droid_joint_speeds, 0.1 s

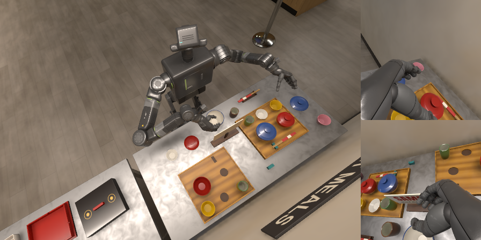R joints 65 47 -59 139 -120 71 -62, 345 -14 257, -12 79 -60, 94 -10 -32, 30, tips 16 25 124, 21 69 125, 4 69 125, -12 69 121, -28 71 110. L joints -24 43 49 132 41 -63 90, 382 492 252, 80 -33 -50, -38 -92 0, 96, tips 15 10 124, 21 -103 125, 4 -103 125, -13 -104 122, -28 -102 103. Torso joints 351. Base. Camera 649 -327 1215, -40 12 -91, 48 87 -10

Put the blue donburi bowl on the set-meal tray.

[-0.38, -0.31, -0.39, -0.15, -0.59, -0.17, -0.04, 0.69, 0.000, 0.000, 0.000, 0.000, 0.000, 0.000, 0.000, 0.000, 0.000, 0.000, 0.000, 0.000, 0.000, 0.000, 0.000, 0.00, 0.00, 0.00, 0.00, 0.00, 0.00, 0.00, 0.00, 0.000, 0.000, 0.000, 0.000, 0.000, 0.000, 0.000, 0.000, 0.000, 0.000, 0.000, 0.000, 0.000, 0.000, 0.000, 0.000, 0.000, 0.000, 0.00]
